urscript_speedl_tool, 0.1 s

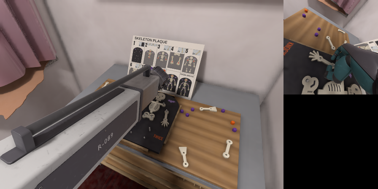R -45 582 580, -1 99 -11, -72 7 69, 6, tips 18 30 104, 18 66 105, 6 37 85, -9 31 76, -18 31 66. Base. Camera 1382, -4 66 75, 100 6 0

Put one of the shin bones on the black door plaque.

speedl(in_tool([-0.011, -0.018, -0.064, -0.01, 0.07, 0.08]), a=5)
rq_move(239)
set_thumb([0.000, 0.000, 0.000])
set_index([0.000, 0.000, 0.000])
set_middle([0.000, 0.000, 0.000])
set_ring([0.000, 0.000, 0.000])
set_little([0.000, 0.000, 0.000])
set_base([0.000, 0.000, 0.00])
